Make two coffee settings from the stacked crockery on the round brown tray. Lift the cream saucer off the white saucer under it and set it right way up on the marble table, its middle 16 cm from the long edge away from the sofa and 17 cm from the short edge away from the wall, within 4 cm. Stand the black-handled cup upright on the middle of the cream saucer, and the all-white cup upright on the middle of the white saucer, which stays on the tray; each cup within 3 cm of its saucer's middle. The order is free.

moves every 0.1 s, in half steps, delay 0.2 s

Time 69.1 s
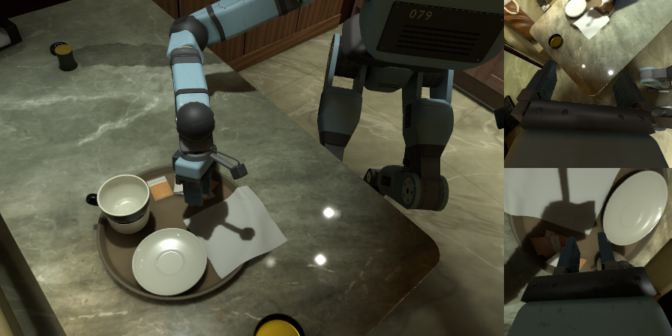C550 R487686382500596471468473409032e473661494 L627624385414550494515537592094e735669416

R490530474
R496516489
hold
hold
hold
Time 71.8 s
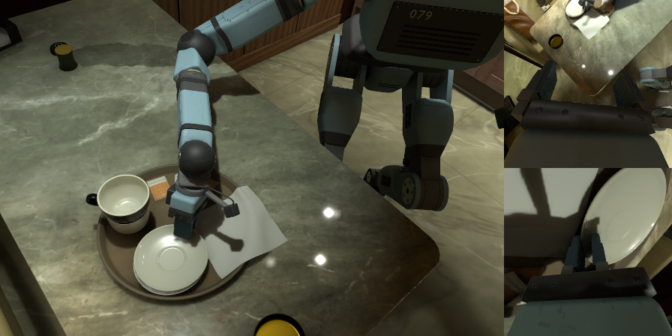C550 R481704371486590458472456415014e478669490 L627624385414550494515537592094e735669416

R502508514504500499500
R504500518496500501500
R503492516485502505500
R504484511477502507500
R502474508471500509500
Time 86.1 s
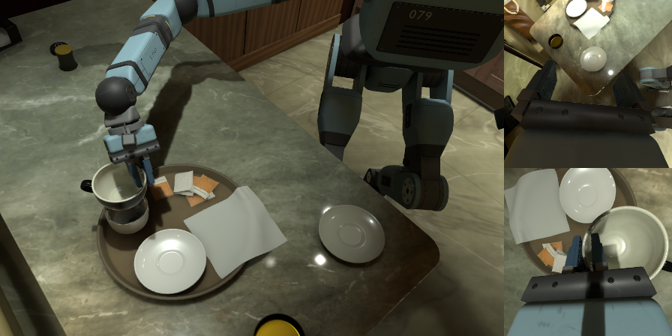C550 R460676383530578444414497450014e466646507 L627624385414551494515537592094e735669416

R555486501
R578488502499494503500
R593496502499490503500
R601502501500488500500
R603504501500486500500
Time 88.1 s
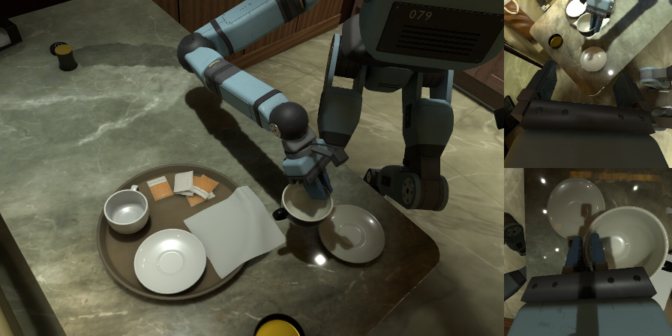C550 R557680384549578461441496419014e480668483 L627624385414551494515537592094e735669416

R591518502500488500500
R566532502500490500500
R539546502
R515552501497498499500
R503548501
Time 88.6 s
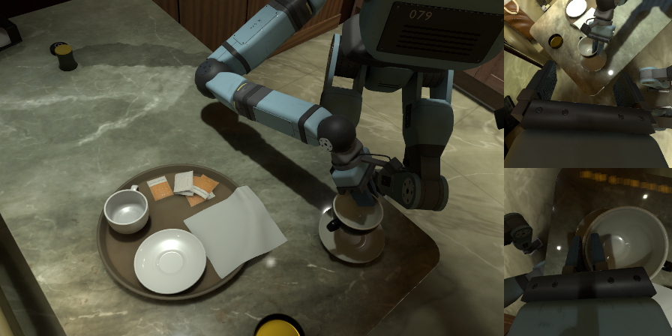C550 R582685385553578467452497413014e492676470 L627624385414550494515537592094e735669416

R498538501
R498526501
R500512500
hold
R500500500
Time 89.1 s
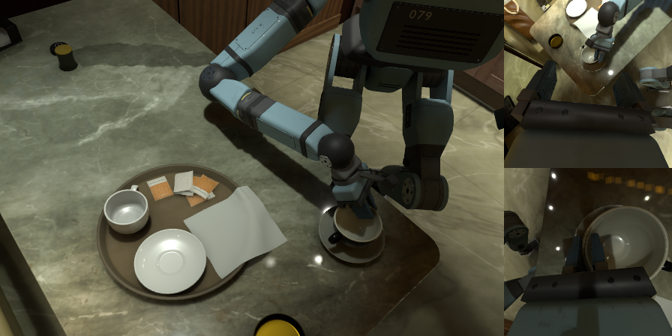C550 R585697385554577467452496412014e494680473 L627624385414551494515537592094e735669416

hold
R500500500500500500520
hold
hold
hold
hold
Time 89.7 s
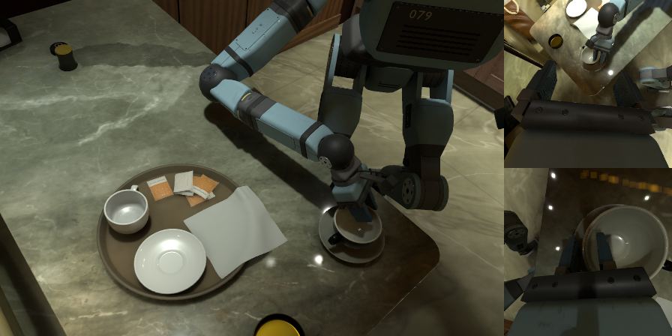C550 R585697385554578467452496412034e494681473 L627624385414550494515537592094e735669416

hold
R489484506
R479464513
R472446517
R462440519502502499503
R442446515500510500500
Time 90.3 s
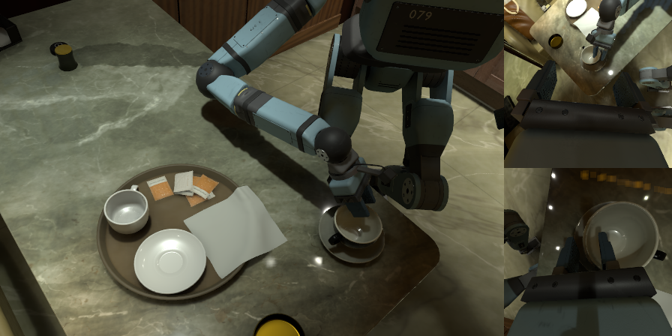C550 R582692387554577467452496412034e492679474 L627624385414550494515537592094e735669416

R421460509500520500500
R406480503499530498500
R399492499497536499500
R394498496498536501500
R394498496500536500500
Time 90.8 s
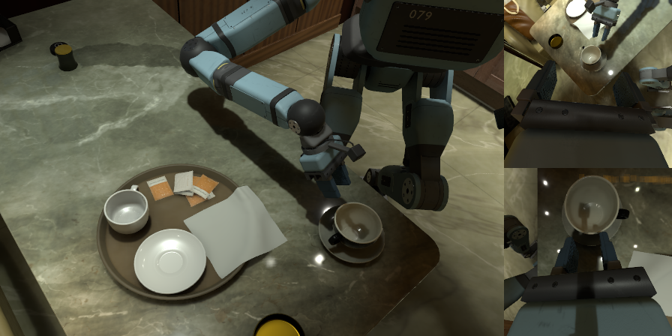C550 R561681389548577458437496422037e481669484 L627624385414550494515537592094e735669416

R394498496500538500500
R394498496498538501503
R392496497498538501500
R392496499500538500500
R394498498500538500500
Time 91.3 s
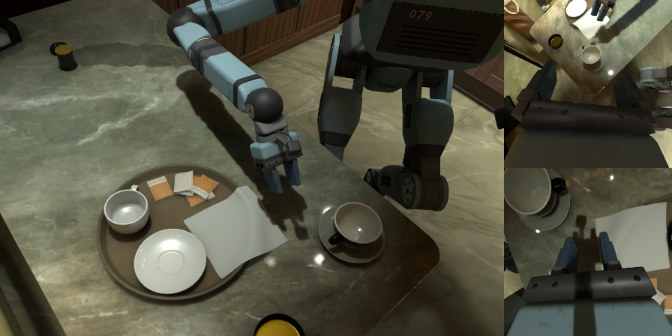C550 R532681388530576443414496449037e471659500 L627624385414550494515537592094e735669416

R394498498498538501500
R392496499498538501500
R392498499497538499500
R392496499497536499500
R393496501500536500500
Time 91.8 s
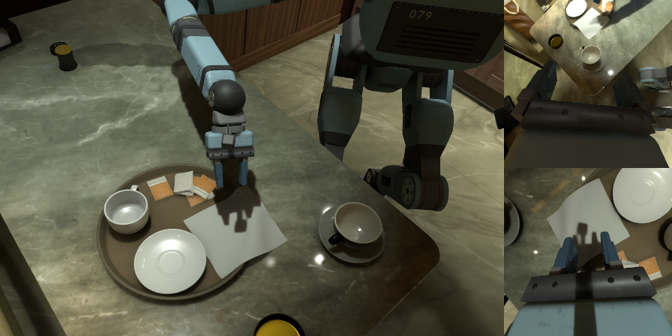C550 R502679388508576435401496483040e465647512 L627624385414550494515537592094e735669416

R393496501500538500500
R392500499498538501503
R398508495498536501500
R407518490500532500500
R438534482500520500500
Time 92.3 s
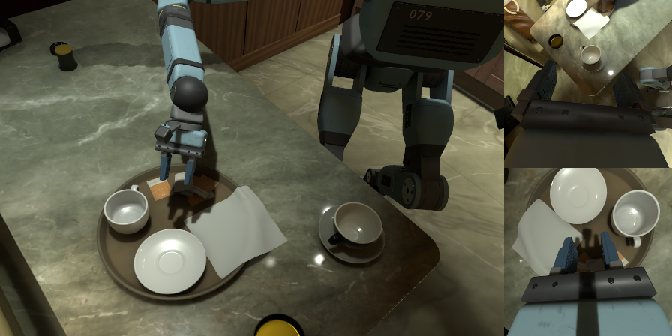C550 R473679388485575435402497518042e463640517 L627624385414550494515537592094e735669416

R467542477501510502500
R489530485
R498510494
hold
hold
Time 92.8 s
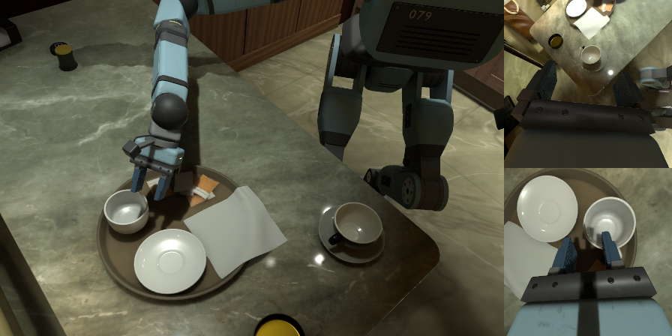C550 R460687384477575438405496531043e465647513 L627625385414551494515537592094e735669416

hold
hold
hold
R495516485
R490534470
R488542464
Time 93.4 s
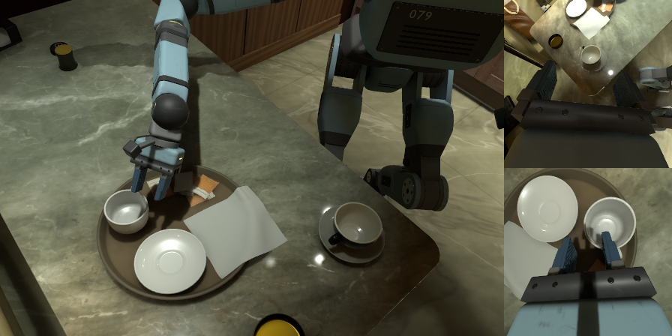C550 R460687384476575438405496531043e465648513 L627624385414550494515537592094e735669416

R487538466
R491532471
R493526477
R496516489
R499504496
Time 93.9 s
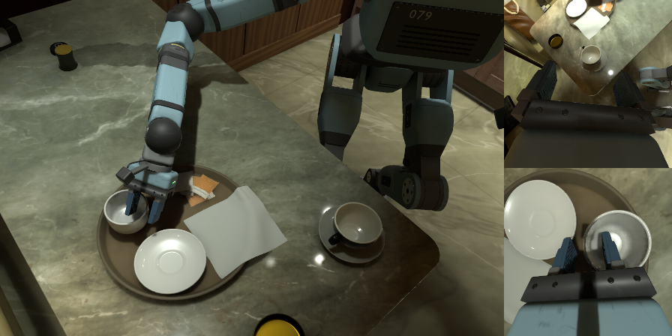C550 R457697375477575438405496531043e470658504 L627624385414551494515537592094e735669416

hold
R500498500498500501460
R500500500500500500460
R500500500500500500460
R500500500500500500472
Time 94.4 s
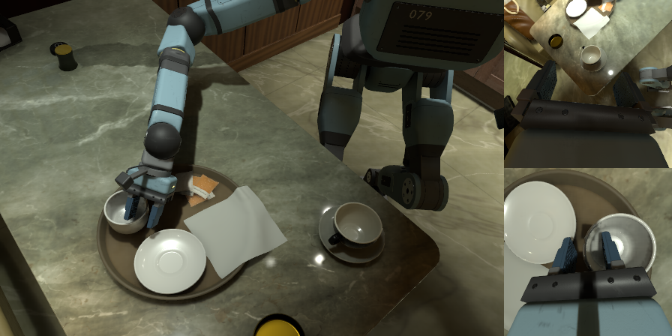C550 R457698374477574437405496531039e470660503 L627624385414550494515537592094e735669416

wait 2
R500498500
R500490500
R500478500
R500472500
R501470502
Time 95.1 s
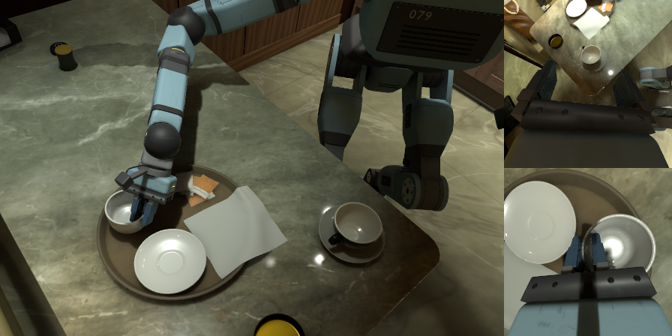C550 R457698374477575438405496531016e470659503 L627624385414551494515537592094e735669416

R501470502
R500470500
R500482500
hold
R500498500
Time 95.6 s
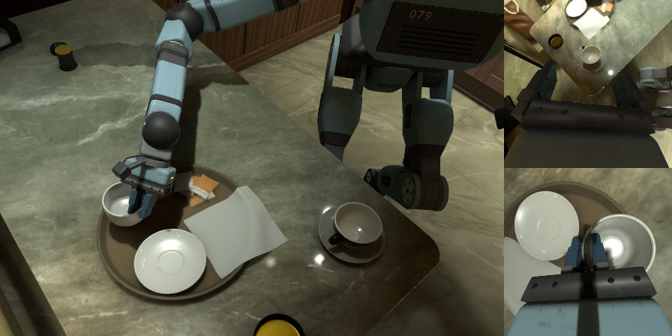C550 R457690374477575438405496531016e469657503 L627624385414551494515537592094e735669416

hold
R500498500
hold
R503498497
R518492484
R538486467500498500500
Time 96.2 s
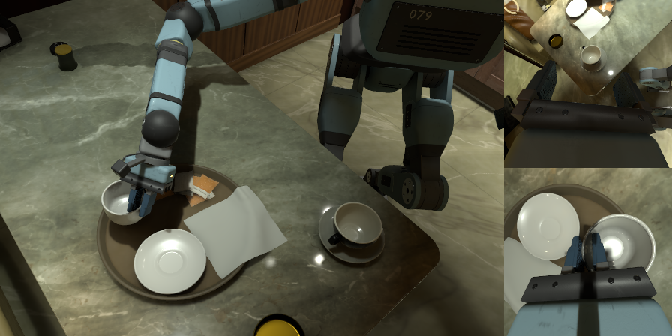C550 R457689374477575438405496531016e469656503 L627624385414551494515537592094e735669416

R556488453500494500500
R568490443500490500500
R572494437500488500500
R575498434498486501500
R569508440499486503500
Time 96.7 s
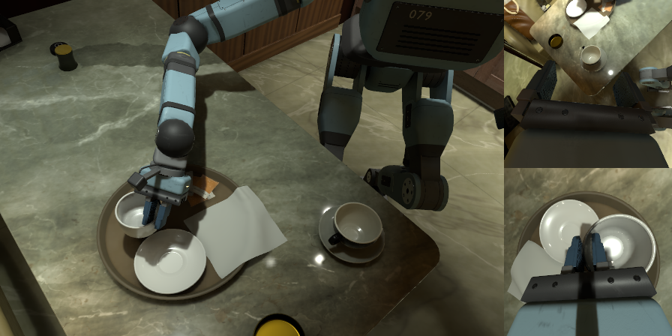C550 R468687364480575437404497527016e474662493 L627624385414551494515537592094e735669416

R556518453501488502500
R533530473500492500500
R512540492
R501538502
R499526503
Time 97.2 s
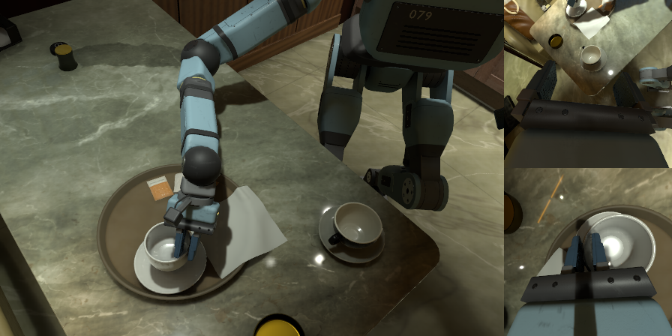C550 R484691350486575435401496516016e482668479 L627624385414551494515537592094e735669416

R500512500
R500502500
hold
hold
R500502500500500500518
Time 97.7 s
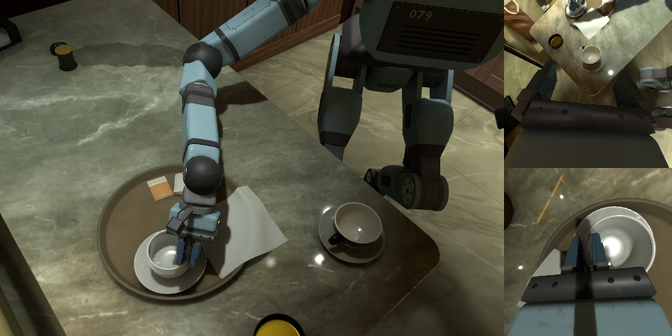C550 R484697350487574435401496516016e483670480 L627624385414550494515537592094e735669416

hold
hold
hold
hold
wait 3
R502482512
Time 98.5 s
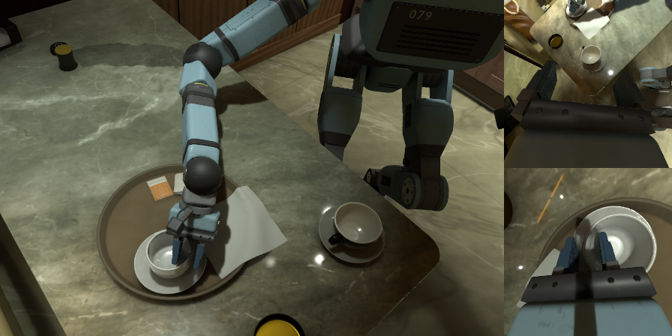C550 R484697350487574435401496516034e483670480 L627624385414550494515537592094e735669416

R504464524
R507448534
R511442541500500500516
R513436546
R516432551502500499537
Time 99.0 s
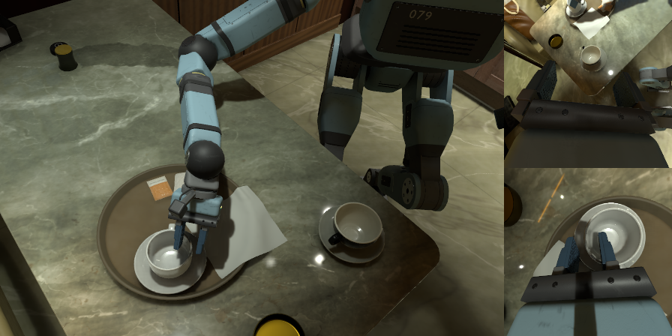C550 R486688356487574434401496516034e480667483 L627624385414550494515537592094e735669416

R525432557
R529434558500500500523
R527442550
R519456540
R511476522
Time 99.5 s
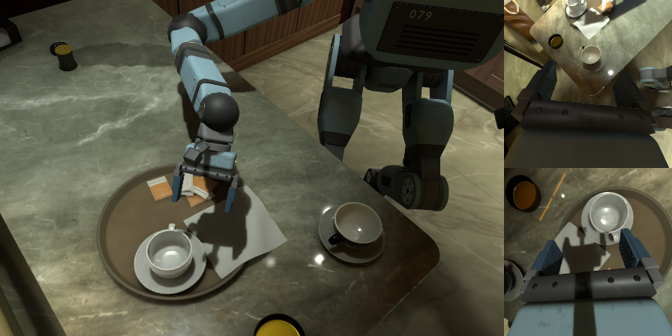C550 R492670370486574434401496516094e472659494 L627624385414550494515537592094e735669416

R504492507
hold
hold
hold
hold
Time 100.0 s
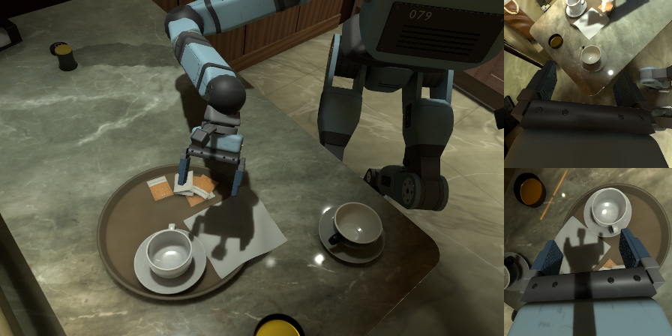C550 R494665375486574435401496516094e470655497 L627624385414551494515537592094e735669416

hold
hold
hold
hold
hold
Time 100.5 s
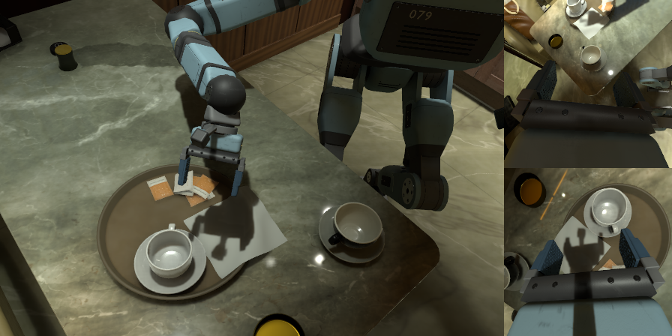C550 R494665374486574435401496516094e470655497 L627624385414550494515537592094e735669416

done
